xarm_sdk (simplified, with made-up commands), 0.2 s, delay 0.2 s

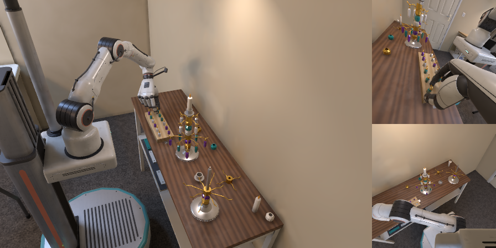R 489 343 53, 19 -16 -97, -50 -86 4, 11, tips 30 42 177, 30 91 178, 8 57 91, -14 54 84, -30 54 77. Base. Camera 170 -952 945, 30 74 -60, 93 -36 3
arm.set_servo_cartesian([489.2, 343.1, 53.0, 177.3, -14.2, -29.5])
arm.set_gripper_position(66)
arm.move_thumb(29.7, 42.2, 177.5)
arm.move_index(29.6, 91.2, 178.3)
arm.move_middle(8.0, 57.1, 90.9)
arm.move_ring(-13.9, 53.7, 84.0)
arm.move_little(-30.1, 53.8, 77.1)
base.move(0.0, 0.0, 0.0)

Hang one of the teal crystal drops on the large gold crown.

arm.set_servo_cartesian([489.5, 343.2, 50.8, 177.5, -14.1, -29.5])
arm.set_gripper_position(19)
arm.move_thumb(29.7, 51.2, 177.5)
arm.move_index(29.6, 82.2, 178.3)
arm.move_middle(7.2, 56.8, 91.2)
arm.move_ring(-14.2, 53.7, 83.2)
arm.move_little(-29.4, 54.1, 77.8)
base.move(-0.1, 0.0, 0.0)
